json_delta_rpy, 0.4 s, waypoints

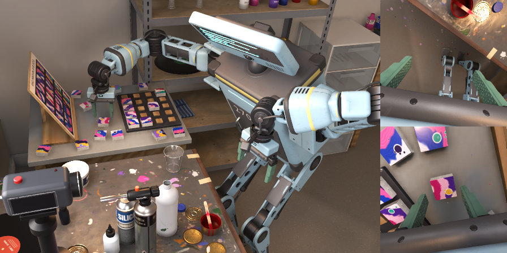R 477 -522 52, 0 0 -100, 83 -56 0, 60. L 324 218 212, 0 -2 -100, 0 -100 2, 110. Base. Camera 1082 816 1026, -52 -63 -58, -80 60 5

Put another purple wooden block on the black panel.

{"right": {"position": {"x": 0.4, "y": 0.0, "z": -23.6}, "rotation": {"roll": -0.1, "pitch": -0.1, "yaw": -0.1}}, "left": {"position": {"x": 0.0, "y": 0.0, "z": -0.1}}, "base": {"forward": 0.0, "left": -0.1, "turn_left": 0.0}}
